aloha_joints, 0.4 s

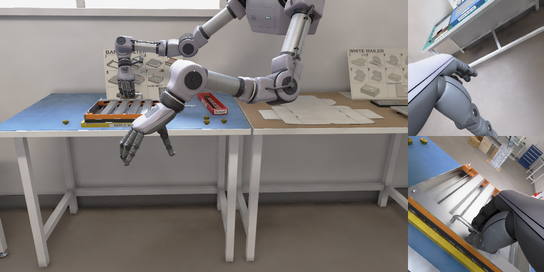R joints 42 23 52 54 -103 -90, 547 -384 857, -7 1 -100, 11 99 0, 0, tips 16 41 123, 21 56 125, 5 53 124, -11 51 121, -29 53 107. L joints 22 22 84 23 -70 -2, 594 425 885, 0 0 -100, -100 0 0, 96, tips 15 12 123, 26 -105 124, 5 -106 125, -16 -106 122, -40 -102 103. Torso joints 480. Base. Camera 704 1219 1225, -29 -89 -34, -95 31 1
[0.387, 0.390, 1.471, 0.402, -1.220, -0.040, 1.00, 0.015, 0.012, 0.123, 0.026, -0.105, 0.124, 0.005, -0.106, 0.125, -0.016, -0.106, 0.122, -0.040, -0.102, 0.103, 0.727, 0.402, 0.909, 0.946, -1.790, -1.578, 0.00, 0.016, 0.041, 0.123, 0.021, 0.056, 0.125, 0.005, 0.053, 0.124, -0.011, 0.051, 0.121, -0.029, 0.053, 0.107, 0.480, 0.000, 0.000, 0.000]

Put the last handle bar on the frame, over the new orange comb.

[0.387, 0.390, 1.471, 0.402, -1.220, -0.040, 1.00, 0.015, 0.012, 0.123, 0.026, -0.105, 0.124, 0.005, -0.106, 0.125, -0.016, -0.106, 0.122, -0.040, -0.102, 0.103, 0.727, 0.402, 0.909, 0.946, -1.790, -1.578, 0.21, 0.016, 0.030, 0.124, 0.022, 0.065, 0.125, 0.005, 0.064, 0.125, -0.012, 0.065, 0.121, -0.032, 0.065, 0.109, 0.480, 0.000, 0.000, 0.000]
